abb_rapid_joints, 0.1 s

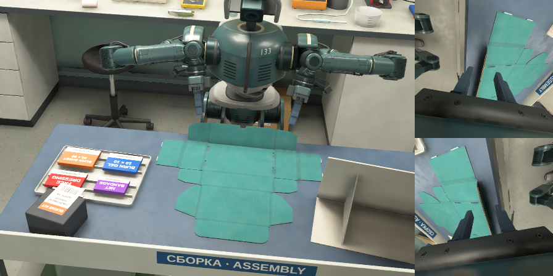R joints 99 56 -72 142 -90 91 -4, 344 -152 101, 40 16 -90, -92 4 -40, 45. L joints 112 62 -88 140 -88 80 -16, 358 166 99, 40 -19 -90, 91 -5 41, 44. Torso joints 263. Base. Camera 1802 -17 1013, -82 -6 -57, -10 99 3
T_ROB_R: MoveAbsJ [98.6,56.2,-72.0,141.7,-90.4,90.9,-3.5], vmax, fine, tool0;
T_ROB_R: g_MoveTo 45.2;
T_ROB_L: MoveAbsJ [112.0,62.4,-88.3,140.0,-88.3,79.8,-15.5], vmax, fine, tool0;
T_ROB_L: g_MoveTo 44.2;
Set_torso [263.0];
Set_base [0.0,0.0,0.0];

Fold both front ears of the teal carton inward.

T_ROB_R: MoveAbsJ [94.4,58.3,-74.5,141.9,-96.5,88.1,-6.2], vmax, fine, tool0;
T_ROB_R: g_MoveTo 30.2;
T_ROB_L: MoveAbsJ [108.7,62.1,-91.4,139.8,-94.3,77.1,-15.2], vmax, fine, tool0;
T_ROB_L: g_MoveTo 31.7;
Set_base [0.1,0.0,0.0];
